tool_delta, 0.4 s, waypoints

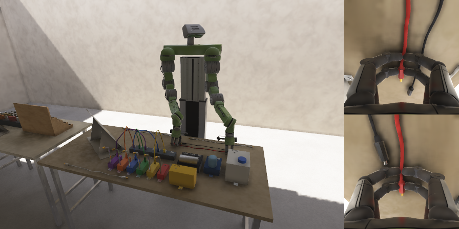R 7 830 1370, -6 100 2, -36 0 -93, 0, tips 19 -8 129, 18 8 129, -18 12 129, -18 -12 129. L 398 828 1230, 6 100 -2, 30 0 95, 0, tips 18 9 130, 18 -6 130, -18 -12 130, -18 12 130. Base. Camera 827, -1 38 93, 100 3 0

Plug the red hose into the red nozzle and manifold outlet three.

R501499472500500500500t500518487i500473479m500474481r500526481 L510495465t500481485i500527477m500527479r500473479 B500500500
